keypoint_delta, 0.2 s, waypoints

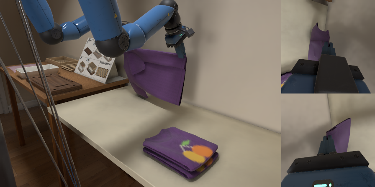R 190 143 934, 38 84 38, -60 54 -59, 4. L -81 142 1205, 39 84 38, 59 -54 59, 4. Base. Camera 1199, 0 34 94, 100 -1 0

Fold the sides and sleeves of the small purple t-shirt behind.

R491512491493506493498500498 L491512491498503498492506492 B500500500
